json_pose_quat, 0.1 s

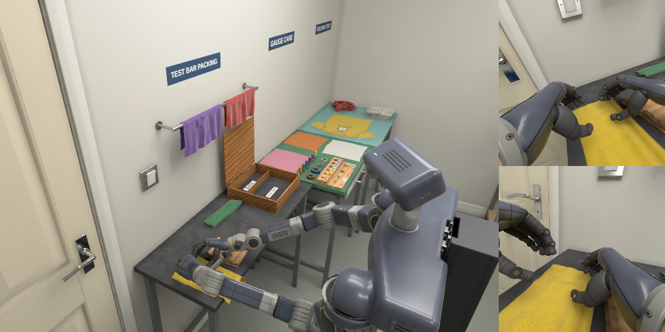R 707 -11 827, 33 62 -71, 90 3 44, 44, tips 15 17 124, 21 76 125, 4 76 125, -13 76 122, -28 78 109. L 671 63 870, 34 -44 -83, -93 -1 -37, 46, tips 15 -17 124, 21 -78 125, 4 -79 125, -12 -79 122, -27 -81 109. Base. Camera 6 772 1831, 45 -75 -48, -85 -52 1
{"right": {"position": [0.707, -0.011, 0.827], "rotation": [0.079, -0.590, -0.712, -0.373], "gripper": 0.044, "thumb": [0.015, 0.017, 0.124], "index": [0.021, 0.076, 0.125], "middle": [0.004, 0.076, 0.125], "ring": [-0.013, 0.076, 0.122], "little": [-0.028, 0.078, 0.109]}, "left": {"position": [0.671, 0.063, 0.870], "rotation": [0.024, 0.650, -0.703, 0.288], "gripper": 0.046, "thumb": [0.015, -0.017, 0.124], "index": [0.021, -0.078, 0.125], "middle": [0.004, -0.079, 0.125], "ring": [-0.012, -0.079, 0.122], "little": [-0.027, -0.081, 0.109]}, "base": [0.000, 0.000, 0.000]}

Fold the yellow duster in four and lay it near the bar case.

{"right": {"position": [0.706, -0.010, 0.825], "gripper": 0.047, "thumb": [0.013, 0.013, 0.124], "middle": [0.004, 0.075, 0.125], "ring": [-0.013, 0.077, 0.122]}, "left": {"position": [0.695, 0.061, 0.857], "rotation": [0.017, 0.645, -0.700, 0.305], "gripper": 0.041, "thumb": [0.014, -0.017, 0.124], "index": [0.021, -0.076, 0.125], "middle": [0.004, -0.077, 0.125], "ring": [-0.012, -0.078, 0.122], "little": [-0.027, -0.079, 0.109]}}
